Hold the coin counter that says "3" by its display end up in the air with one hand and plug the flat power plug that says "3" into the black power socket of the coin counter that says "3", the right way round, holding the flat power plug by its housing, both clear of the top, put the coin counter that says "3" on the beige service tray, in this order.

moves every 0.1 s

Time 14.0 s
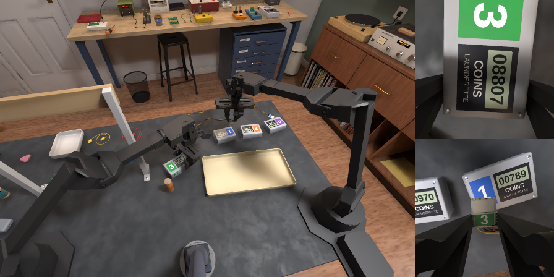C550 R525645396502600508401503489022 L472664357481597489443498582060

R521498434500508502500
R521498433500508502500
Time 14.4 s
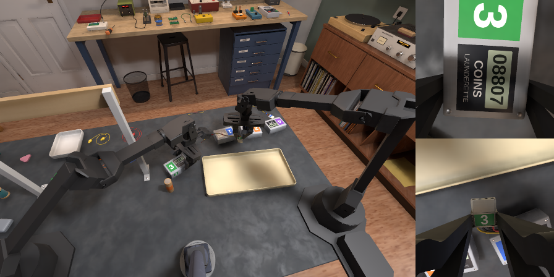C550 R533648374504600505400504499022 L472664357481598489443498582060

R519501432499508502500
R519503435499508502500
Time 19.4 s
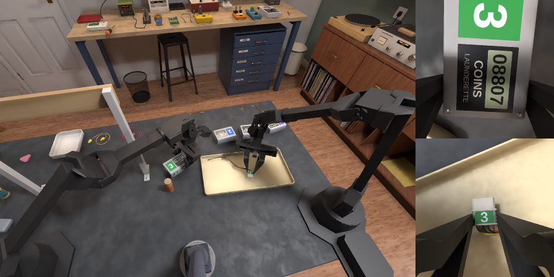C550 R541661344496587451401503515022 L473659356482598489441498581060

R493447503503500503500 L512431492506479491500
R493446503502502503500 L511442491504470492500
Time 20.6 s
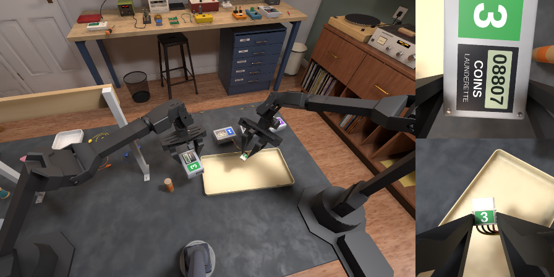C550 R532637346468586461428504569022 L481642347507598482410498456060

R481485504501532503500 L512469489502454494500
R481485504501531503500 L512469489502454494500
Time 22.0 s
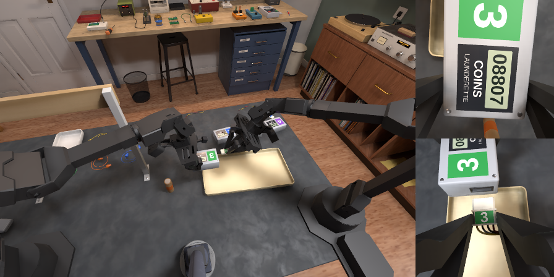C550 R515633347451586485476503597022 L489636340521598501511498401060

hold
R495494502
R494495501502501500500
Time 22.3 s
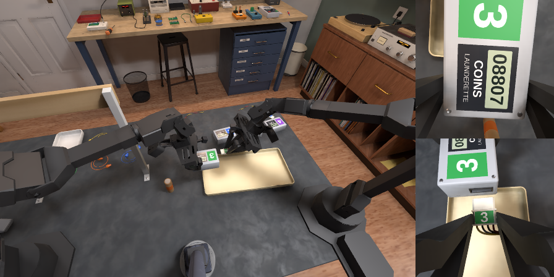C550 R515633347451586485476503597022 L489636340521598501511499401060

R492496500502501499500
R490498499503501497500
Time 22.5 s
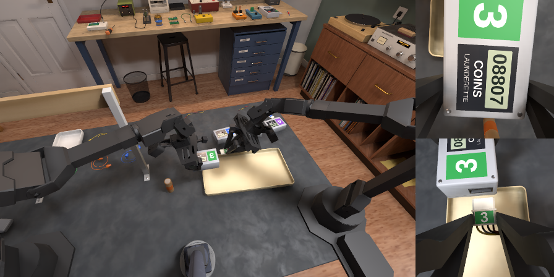C550 R515633347452586486477503597022 L489636340521598501511499401060

R489499499504500496500
R490499499504500497500
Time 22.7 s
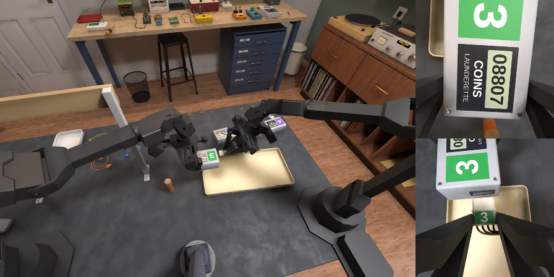C550 R514634346454588487478503597022 L489636340521598501511499401060

R491498500503500498500
hold
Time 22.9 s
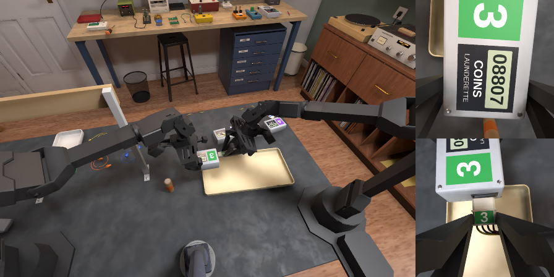C550 R513635346456589488478503597022 L489636340521598501511499401060

hold
hold
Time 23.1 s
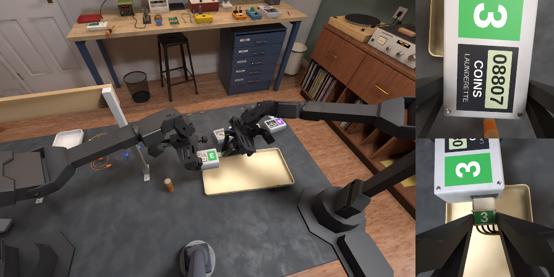C550 R513635346457590488478502598022 L489636340521598501511499401060

hold
R495494502502500501500
R494494502
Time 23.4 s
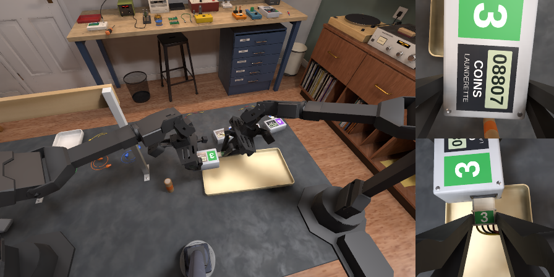C550 R513635346457590488478502598022 L489636340521598501511499401060

R493494502
hold
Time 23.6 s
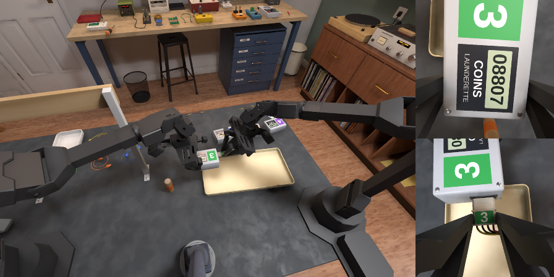C550 R512635346458590489478502598022 L489636340521598501511499401060

R492493499 L505487500502501497500
R490493496501498502500 L507486498
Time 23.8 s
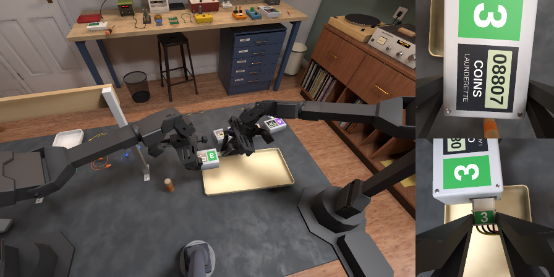C550 R512635346458590489478502598022 L489636340521598501511499401060

R486492491501497502500 L510484496502502495500
R482491486500496503500 L514483494
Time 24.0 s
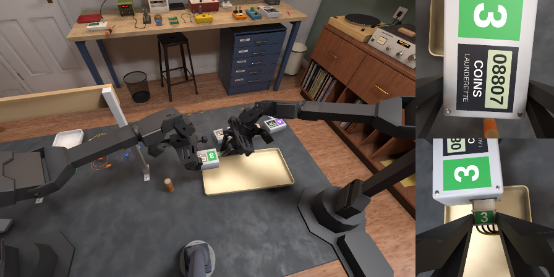C550 R512635346458590489478502598022 L489636340521598501511499401060

R478490480500495504500 L518481491503503493500
R475488474499493505500 L522480488503504492500
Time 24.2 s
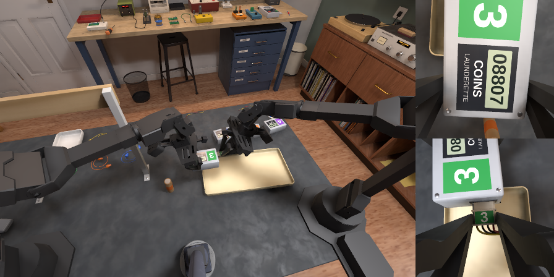C550 R511635346458590489479502598022 L489636340521598501511498401060

R472487468499492505500 L525478485
R469486463499490506500 L528477483504505491500
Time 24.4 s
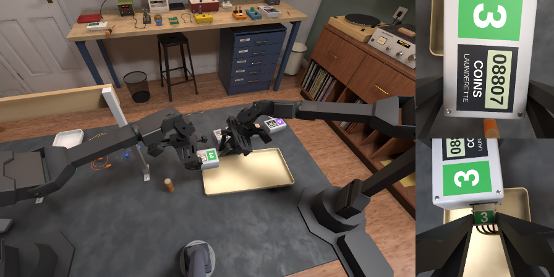C550 R510635347458590489479502598022 L489636340521598501511498401060

R467485458 L531475480504506490500
R465485453498488507500 L534474478504507489500
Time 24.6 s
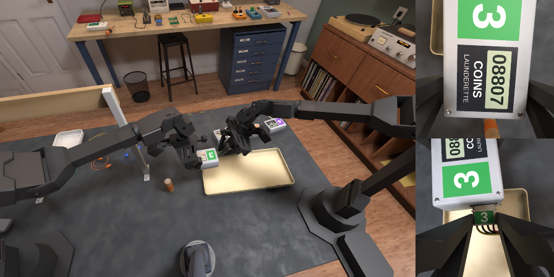C550 R510635347459590489478502598022 L488636340521598501512499401060

R466485452 L535474477
R468485453
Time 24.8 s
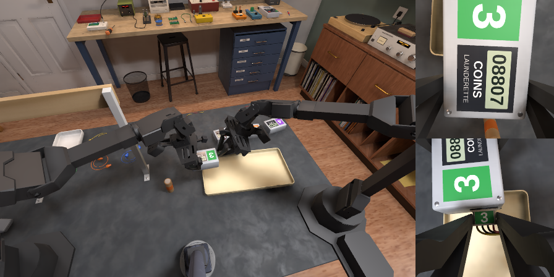C550 R509635346459590489478501597022 L489636340521598501511499401060

hold
hold
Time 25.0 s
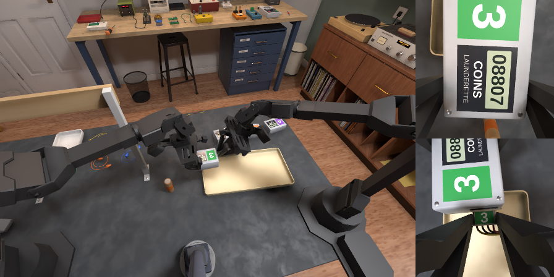C550 R509635347459590489477501597022 L489636340521598501511499401060

hold
hold
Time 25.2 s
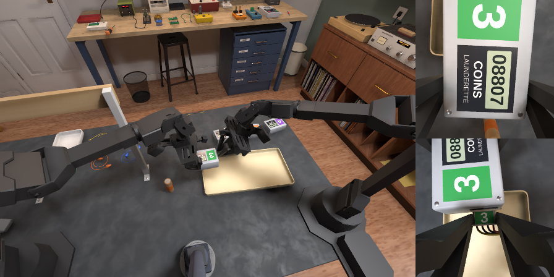C550 R509635347459590489477501597022 L489636340521598501511499401060

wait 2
R469485455498490507500 L533475479
R475485464499492506500 L526475484504504490500
R481486475500494505500 L518476490503503492500
R487489485500497504500 L512478494503502494500
R493491494501499503500 L506480498502501495500
R498493501501500502500 L502482501502500496500
R502495506501502501500 L498483503502499497500
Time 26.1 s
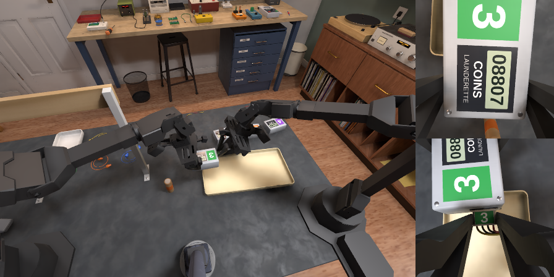C550 R509635347459590489477501597022 L489636340521598501511499401060

R503495508 L497483503
hold
L497483503
hold
R503495507
R501494504501501501500 L499482502502500497500
R498493501501500502514 L501482501
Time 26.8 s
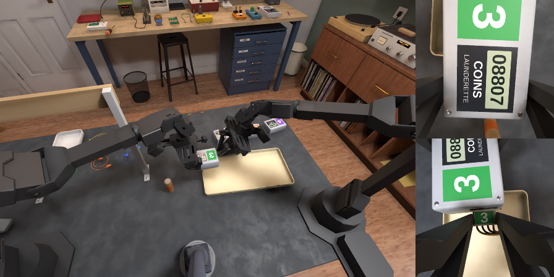C550 R509635347459590489477501597022 L489636340521598501511499401060

hold
L502481501
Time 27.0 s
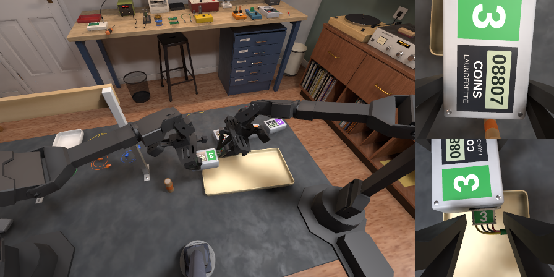C550 R509635347459590489477501597036 L488636340521598501511499401060

L502481501502500496500
R498492501
R500486503502500502500
